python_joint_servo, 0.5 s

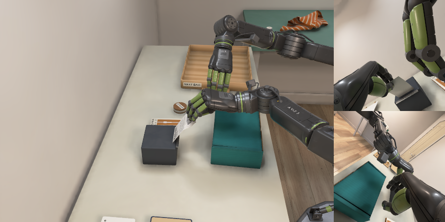R joints 94 32 -65 54 116 -83 -59, 602 -155 169, 13 20 -97, 10 97 21, 36, tips 14 21 124, 21 72 126, 4 72 126, -13 73 122, -27 75 110. L joints 99 11 -98 77 18 -62 90, 703 -28 166, 70 -4 -71, -71 5 -70, 0, tips 15 -42 123, 21 -53 124, 4 -54 125, -12 -49 121, -28 -52 110. Torso joints 224. Base. Camera 738 767 748, 5 -81 -58, -100 -3 -4
right.servo_j([1.634, 0.554, -1.134, 0.944, 2.032, -1.455, -1.036])
right.gripper.move(0.036)
right.move_thumb(0.014, 0.021, 0.124)
right.move_index(0.021, 0.072, 0.126)
right.move_middle(0.004, 0.072, 0.126)
right.move_ring(-0.013, 0.073, 0.122)
right.move_little(-0.027, 0.075, 0.110)
left.servo_j([1.731, 0.185, -1.707, 1.347, 0.306, -1.083, 1.566])
left.gripper.move(0.000)
left.move_thumb(0.015, -0.042, 0.123)
left.move_index(0.021, -0.053, 0.124)
left.move_middle(0.004, -0.054, 0.125)
left.move_ring(-0.012, -0.049, 0.121)
left.move_little(-0.028, -0.052, 0.110)
torso.move(0.224)
base.move(0.000, 0.000, 0.000)

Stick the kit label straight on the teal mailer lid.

right.servo_j([1.636, 0.553, -1.134, 0.941, 2.031, -1.457, -1.037])
right.move_thumb(0.015, 0.021, 0.125)
right.move_index(0.021, 0.073, 0.126)
right.move_middle(0.004, 0.073, 0.126)
right.move_little(-0.027, 0.075, 0.109)
left.servo_j([1.774, 0.331, -1.712, 1.805, 0.191, -1.351, 1.677])
left.move_thumb(0.017, -0.051, 0.120)
left.move_index(0.021, -0.047, 0.122)
left.move_middle(0.004, -0.050, 0.123)
left.move_little(-0.028, -0.052, 0.109)
torso.move(0.223)
